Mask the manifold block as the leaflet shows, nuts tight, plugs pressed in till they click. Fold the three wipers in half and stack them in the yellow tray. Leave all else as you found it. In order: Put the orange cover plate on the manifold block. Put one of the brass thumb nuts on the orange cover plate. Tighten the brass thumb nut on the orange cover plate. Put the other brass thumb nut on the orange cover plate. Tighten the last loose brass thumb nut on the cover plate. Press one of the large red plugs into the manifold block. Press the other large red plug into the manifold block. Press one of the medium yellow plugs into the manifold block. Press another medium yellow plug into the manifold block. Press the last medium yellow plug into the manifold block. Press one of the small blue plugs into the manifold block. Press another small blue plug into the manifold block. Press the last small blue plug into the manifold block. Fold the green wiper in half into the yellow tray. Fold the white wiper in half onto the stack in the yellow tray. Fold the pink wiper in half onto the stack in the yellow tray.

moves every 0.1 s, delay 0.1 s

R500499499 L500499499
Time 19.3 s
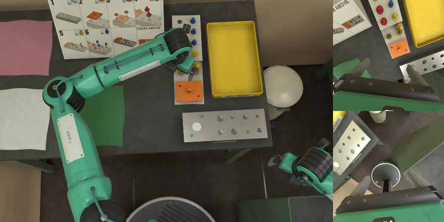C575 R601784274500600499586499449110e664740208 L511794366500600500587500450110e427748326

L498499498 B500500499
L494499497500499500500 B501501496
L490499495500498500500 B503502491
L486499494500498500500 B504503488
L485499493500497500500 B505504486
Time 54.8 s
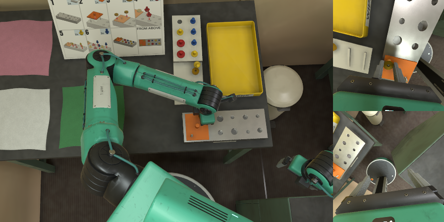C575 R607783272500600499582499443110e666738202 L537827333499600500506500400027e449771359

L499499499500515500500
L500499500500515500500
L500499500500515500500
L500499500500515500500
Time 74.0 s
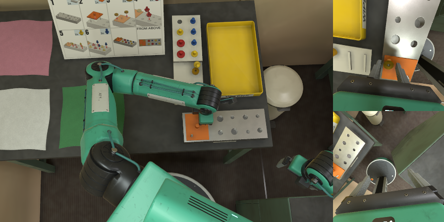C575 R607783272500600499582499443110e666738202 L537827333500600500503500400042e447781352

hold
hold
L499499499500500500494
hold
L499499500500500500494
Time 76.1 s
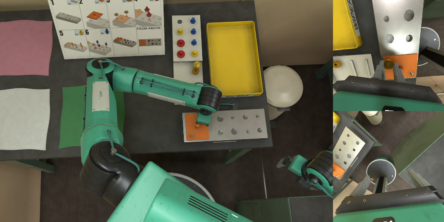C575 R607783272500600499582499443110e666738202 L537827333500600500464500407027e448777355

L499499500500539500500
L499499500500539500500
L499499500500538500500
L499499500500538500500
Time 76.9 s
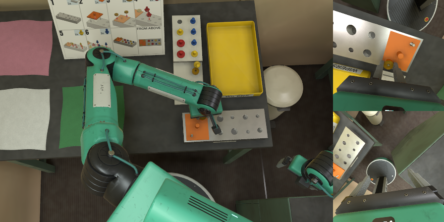C575 R607783272500600499582499443110e666738202 L537827333500600500400500498027e449767361

L499500499500539500500
L499500499500539500500
L499499499500539500500
L499499499500539500500
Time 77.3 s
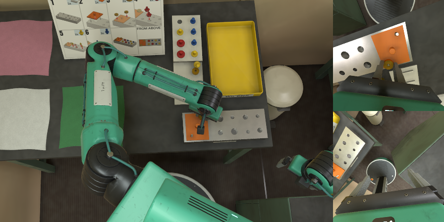C575 R607783272500600499582499443110e666738202 L537827333500600500416500555027e451763363

L499499499500539500500
L499499499500539500500
L499500499500536500500
L499499499500522500500
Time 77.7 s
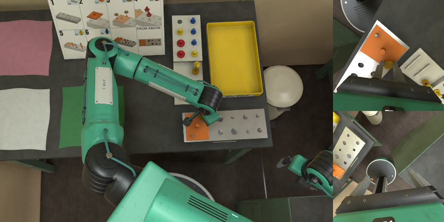C575 R607783272500600499582499443110e666738202 L537827333500600500461500592027e452759364

L500499499500508500500
hold
hold
L499499499500499500515e499508497
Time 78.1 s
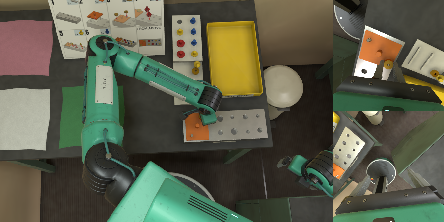C575 R607783272500600499582499443110e666738202 L537827333500600500474500597027e452758365

hold
hold
L500500500
hold
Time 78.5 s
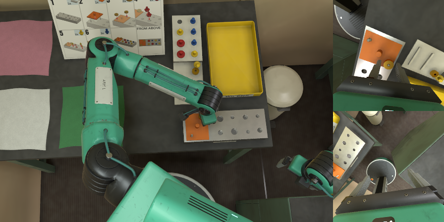C575 R607783272500600499582499443110e666738202 L537827332500600500473500596042e452760364

hold
L499499499
hold
L499499499500500500494
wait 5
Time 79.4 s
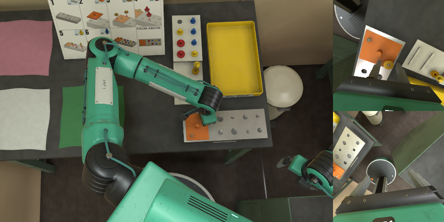C575 R607783272500600499582499443110e666738202 L537827333499600500473500596042e452760364

L499499500500500500494
hold
L499500499500500500494
hold
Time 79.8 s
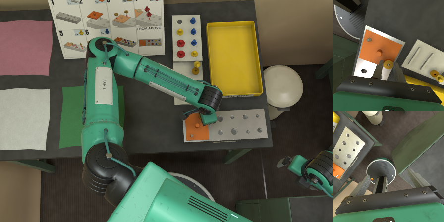C575 R607783272500600499582499443110e666738202 L537827333499600500473500596027e452760364

L499500499500500500494
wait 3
L499499499
hold
hold
L499499499500500500515
hold
hold
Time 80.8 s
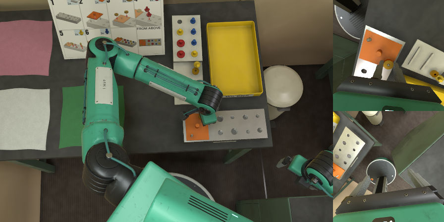C575 R607783272500600499582499443110e666738202 L537827332499600500473500596042e451760364

hold
hold
L500499500500487500500
L500499500500463500500
L499500499501446500500
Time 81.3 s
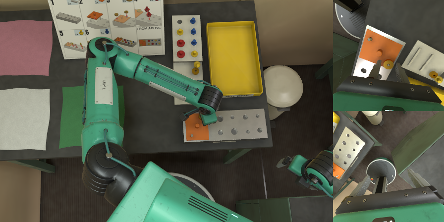C575 R607783272500600499582499443110e666738202 L537827333499600500458500591042e451762363

L498500499501442500500
L499499499500442500500
L500499500500441500500
L500500500500441500500
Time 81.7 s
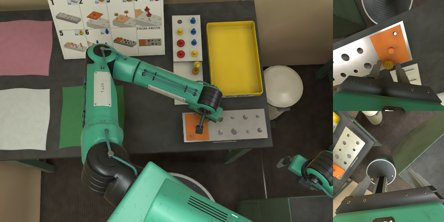C575 R607783272500600499582499443110e666738202 L537827333500600500403500526042e449769360

L499500499501441500500
L499499499501441500500
L500499499500441500500
L500500499500441500500
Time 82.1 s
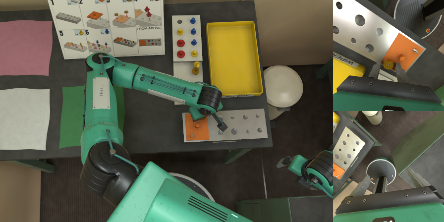C575 R607783272500600499582499443110e666738202 L537827333500600500420500440042e448777355

L499500499500442500500
L499499500500442500500
L499499500500441500500
L499500499500454500500
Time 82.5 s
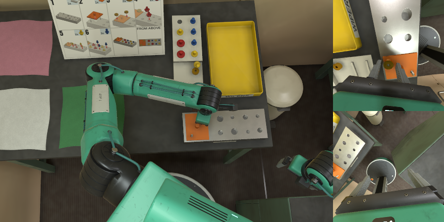C575 R607783272500600499582499443110e666738202 L537827333500600500497500400042e447785349

L499500498500478500500
hold
L499499500
hold
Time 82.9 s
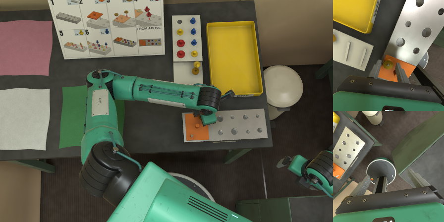C575 R607783272500600499582499443110e666738202 L537827333500600500527500404042e447787348

L499499500
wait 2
L499499500500500500494
hold
L499499499500500500494
hold
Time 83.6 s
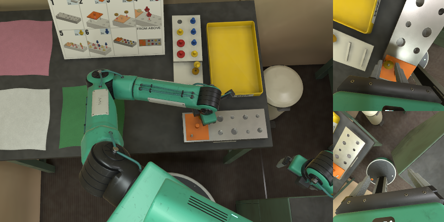C575 R607783272500600499582499443110e666738202 L537827333500600500527500404030e447787348

L500500499500500500494
hold
L500500500500500500494
hold
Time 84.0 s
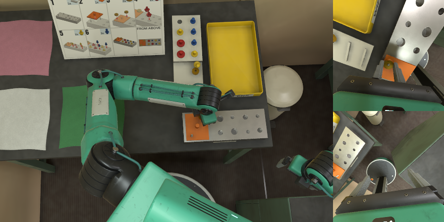C575 R607783272500600499582499443110e666738202 L537827333500600500527500404027e448787348

L499499500
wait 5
L499499500501504500500
L499499500501510500500
L499499500500514500500
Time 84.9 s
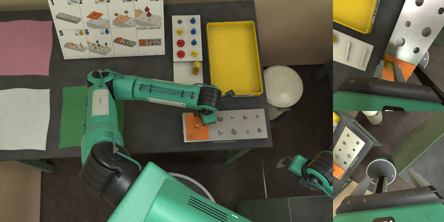C575 R607783272500600499582499443110e666738202 L537827333500600500523500403027e448787348

L499499499500515500500
L499499499500515500500
L499499499500515500500
L499499499500516500500
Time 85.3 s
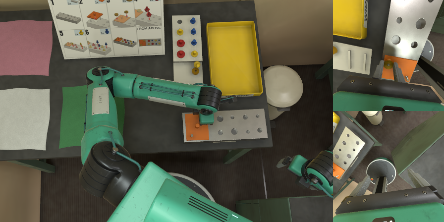C575 R607783272500600499582499443110e666738202 L537827333500600500501500400027e448784350

L499500499500516500500
L499500499500515500500
L499499500500515500500
L499499500500515500500
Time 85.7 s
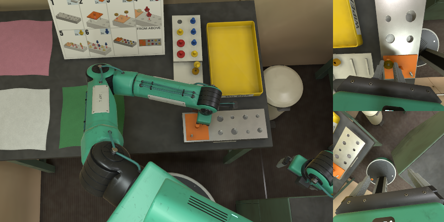C575 R607783272500600499582499443110e666738202 L537827333500600500477500403027e448782352

L499499500500515500500
L499499500500515500500
L499499500500515500500
L499499499500515500500
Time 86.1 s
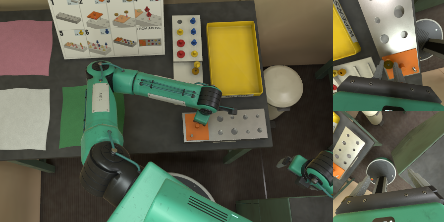C575 R607783272500600499582499443110e666738202 L537827333500600500455500411027e448780353

L499499499500515500500
L499499499500515500500
L499499499500515500500
L499499499500512500500
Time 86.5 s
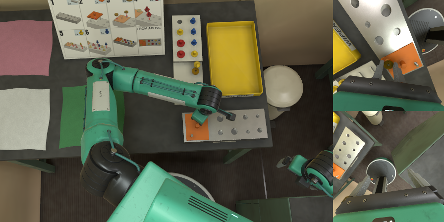C575 R607783272500600499582499443110e666738202 L537827333500600500436500423027e448778355

hold
hold
L499499499500503500500
L499499499500517500500
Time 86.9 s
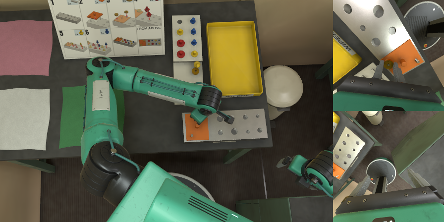C575 R607783272500600499582499443110e666738202 L537827333500600500430500429027e448777355

L499499499500532500500
L499500499500538500500
L499500499500539500500
L499500499499539500500
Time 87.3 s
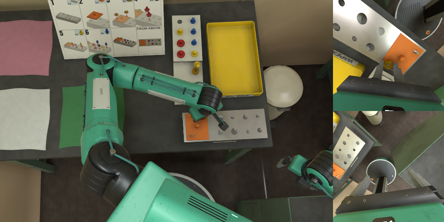C575 R607783272500600499582499443110e666738202 L537827333500600501405500469027e449773358

L499499499499540500500
L499499499500540500500
L499499499500539500500
L499499499500539500500
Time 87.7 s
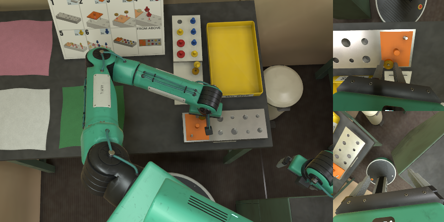C575 R607784272500600499582499443110e666738202 L537827333500600500404500528027e450768360

L499499499500540500500
L499499499500540500500
L499499499500539500500
L499499499500539500500
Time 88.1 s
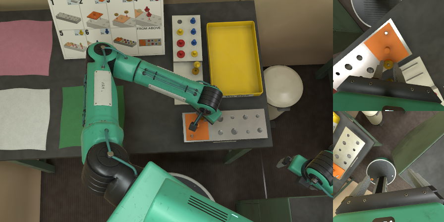C575 R607783272500600499582499443110e666738202 L537827333499600500437499578027e451764362

L499499499500540500500
L499500499500537500500
L500499499499523500500
L500499499499509500500
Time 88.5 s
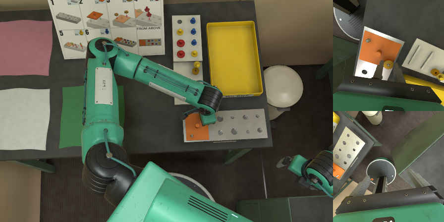C575 R607783272500600499582499443110e666738202 L537827333499600501487499599028e452760364

L500499499500502500504
hold
hold
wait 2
L499499499500500500514
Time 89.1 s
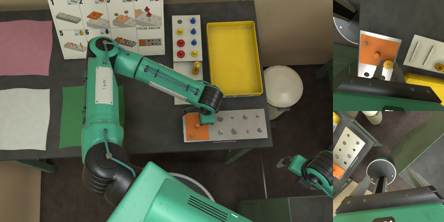C575 R607783272500600499582499443110e666738202 L537827333499600500490500599028e452760364

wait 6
L499500499
hold
hold
hold
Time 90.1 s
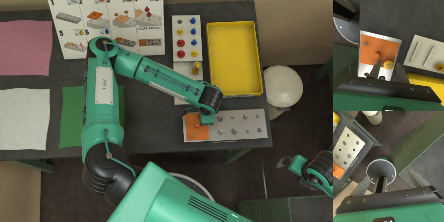C575 R607783272500600499582499443110e666738202 L537827332499600500490500599042e452760364

L499499500500487500500
L499499500500463500500
L500500499500446500500
L500500499501442500500
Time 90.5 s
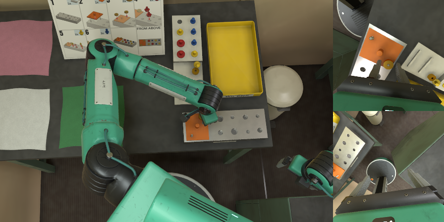C575 R607783272500600499582499443110e666738202 L537827333499600499445500583042e451764362

L499499500501441500500
L499499500500441500500
L499499499500441500500
L500499499501441500500
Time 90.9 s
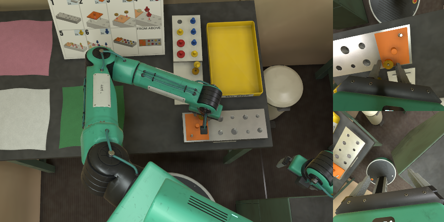C575 R607783272500600499582499443110e666738202 L537827333500600499400500509042e449771359

L500500499501442500500
L500500499500442500500
L499499499500441500500
L499499500500441500500
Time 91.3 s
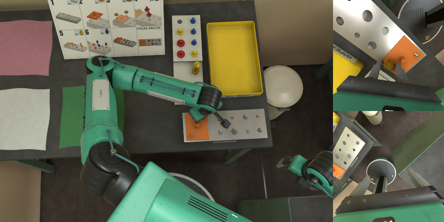C575 R607783272500600499582499443110e666738202 L537827332500600500431500428042e448778354

L499500500500441500500
L499500499500441500500
L499500499500455500500
L500499499500479500500
